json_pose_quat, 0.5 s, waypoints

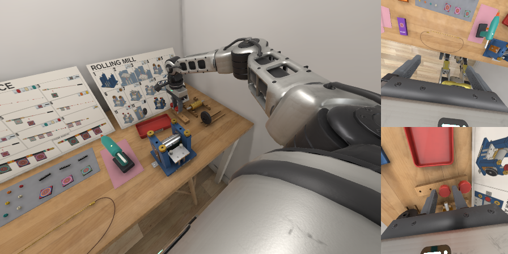R 555 -345 57, 1 1 -100, 100 -1 1, 37. L 342 207 351, 0 0 -100, 0 -100 0, 110. Base. Head -40 46. Camera 101 -52 465, 53 -45 -72, -64 -77 0
{"right": {"position": [0.555, -0.345, 0.057], "rotation": [0.000, 0.709, 0.705, 0.005], "gripper": 0.037}, "left": {"position": [0.342, 0.207, 0.351], "rotation": [0.000, 1.000, 0.001, 0.000], "gripper": 0.110}, "base": [0.000, 0.000, 0.000], "head": [-0.699, 0.804]}

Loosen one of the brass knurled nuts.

{"right": {"position": [0.553, -0.344, 0.071], "rotation": [0.000, 0.714, 0.700, 0.005], "gripper": 0.036}, "left": {"position": [0.343, 0.207, 0.351]}}
